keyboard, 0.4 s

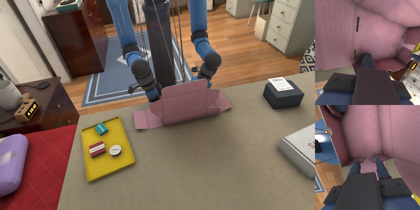R -81 627 693, 21 98 1, 17 -2 -99, 47. L 83 680 771, -48 86 -17, -85 -50 -16, 0. Base. Camera 716, -9 66 74, 99 14 0

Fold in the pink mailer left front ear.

R> z2 L> d43 s10
